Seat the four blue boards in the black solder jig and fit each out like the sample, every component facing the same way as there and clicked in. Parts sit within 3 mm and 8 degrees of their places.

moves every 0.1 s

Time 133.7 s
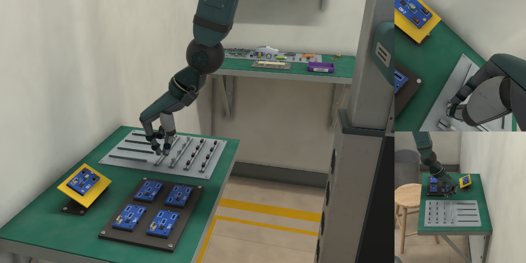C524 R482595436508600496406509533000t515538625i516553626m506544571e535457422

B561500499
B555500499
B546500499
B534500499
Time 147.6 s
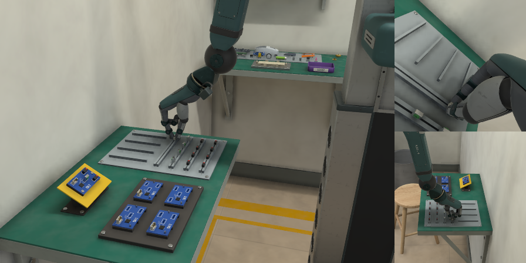C524 R487602471500600499406500533000t515540625i516555626m506544573e540465458

hold
hold
R500499500
R500498500
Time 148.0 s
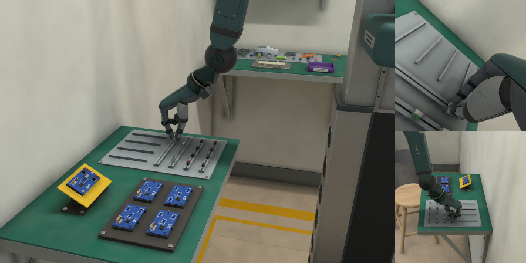C524 R487601471500600499406500533000t515540625i516555626m506544571e540465458

R500497500
R500496500
R500494500
R500491500
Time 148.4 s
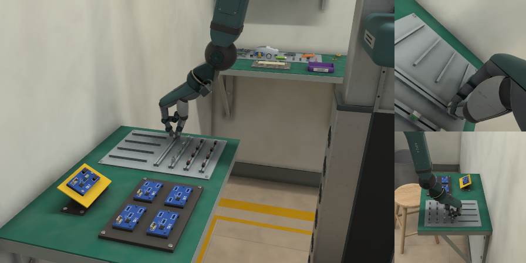C524 R487599471500600499406500533000t515540625i516555626m506544571e541463458

R500487500
R502485499
R509490497500500498500
R519496494499500497500
